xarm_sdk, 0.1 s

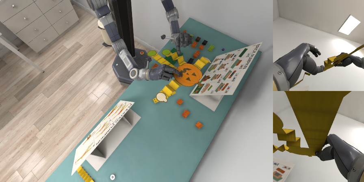R 714 -52 335, 72 69 -6, 10 -1 100, 0, tips 14 40 124, 23 48 125, 9 52 124, -9 40 60, -20 38 54. L 584 64 317, 81 -58 8, 0 -13 -99, 42, tips 15 -18 124, 23 -75 126, 6 -75 125, -10 -41 66, -22 -39 59. Base. Camera 910 -362 920, -35 14 -93, 47 88 -4
right.set_servo_cartesian([713.6, -51.8, 334.5, 93.5, -4.5, 133.6])
right.set_gripper_position(0)
right.move_thumb(13.8, 39.9, 123.7)
right.move_index(23.4, 47.5, 124.8)
right.move_middle(8.7, 52.1, 124.3)
right.move_ring(-9.3, 39.9, 59.6)
right.move_little(-20.3, 38.2, 54.2)
left.set_servo_cartesian([583.7, 63.6, 317.5, -85.3, -6.1, -126.4])
left.set_gripper_position(372)
left.move_thumb(14.6, -18.3, 124.1)
left.move_index(23.2, -75.2, 125.5)
left.move_middle(6.2, -75.3, 125.2)
left.move_ring(-10.0, -40.6, 66.2)
left.move_little(-21.6, -39.3, 59.1)
base.move(0.0, 0.0, 0.0)

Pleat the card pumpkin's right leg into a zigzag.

right.set_servo_cartesian([713.5, -52.0, 334.4, 93.5, -4.5, 133.6])
right.move_thumb(19.0, 70.1, 108.4)
right.move_index(18.0, 31.4, 116.6)
right.move_middle(5.6, 40.4, 117.4)
right.move_ring(-9.5, 40.2, 59.5)
right.move_little(-19.8, 38.5, 54.1)
left.set_servo_cartesian([603.3, 64.5, 319.6, -86.9, -7.8, -118.0])
left.set_gripper_position(368)
left.move_thumb(14.7, -17.6, 124.0)
left.move_index(23.2, -75.3, 125.6)
left.move_middle(6.3, -75.2, 125.0)
left.move_ring(-10.0, -40.6, 65.9)
left.move_little(-21.4, -39.3, 58.7)
base.move(-0.1, 0.1, 0.0)
